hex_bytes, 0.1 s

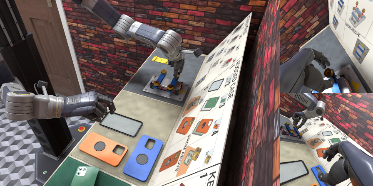R -132 493 468, 51 85 15, 81 -53 24, 37, tips 15 20 125, 24 73 125, 6 73 125, -10 40 66, -21 39 59. L 152 566 782, 1 100 0, -38 0 -92, 34, tips 15 -22 125, 23 -71 126, 7 -72 126, -10 -40 66, -22 -39 60. Base. Camera 635, -2 66 75, 100 3 0

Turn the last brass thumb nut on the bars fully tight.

8008008008008008009CE800800800800800800800800800800800800800800800800800800800800800AD78087D980580082C80080082C800800800800800800800800800800
